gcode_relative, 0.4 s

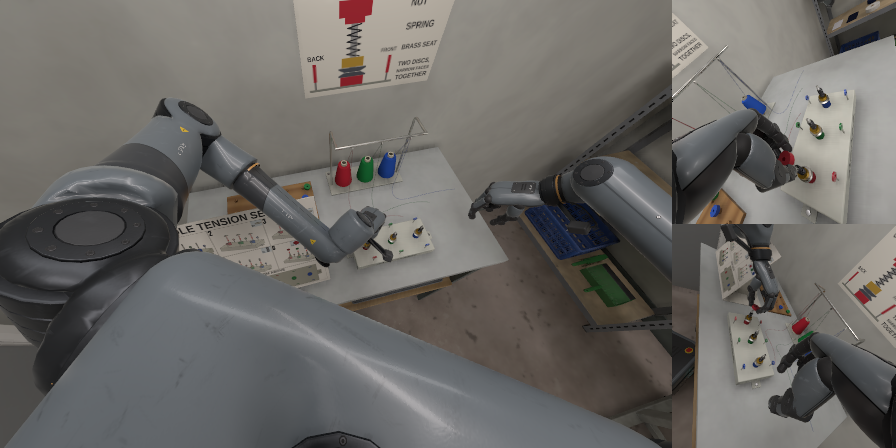R 531 -228 222, -1 -1 -100, 15 99 -1, 21, tips 17 20 123, 26 72 125, 6 44 75, -13 40 67. L 419 35 126, 1 -1 -100, -99 16 -1, 17, tips 17 -30 123, 25 -64 125, 6 -63 124, -14 -43 56. Base. Head 22 62. Camera 110 25 742, 44 17 -88, 37 -93 0

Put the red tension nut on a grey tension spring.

T1 G91 G1 X0.0 Y0.0 Z0.0 A0.0 B0.0 C0.0 S20.9
T2 G91 G1 X-1.8 Y1.3 Z-1.4 A0.0 B0.0 C0.0 S2.1
